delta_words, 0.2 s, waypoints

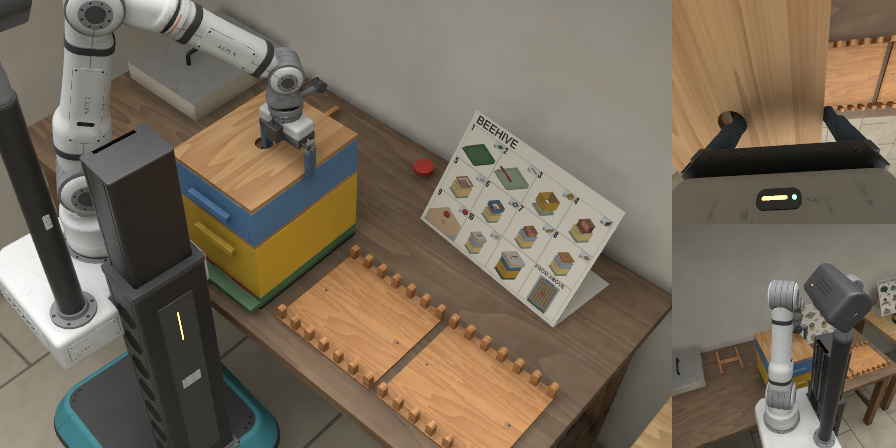R -95 1242 1339, 0 100 0, 73 0 -68, 110. Base. Camera 1552, 0 73 68, 100 0 0

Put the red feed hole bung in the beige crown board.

R up 21 B500500500
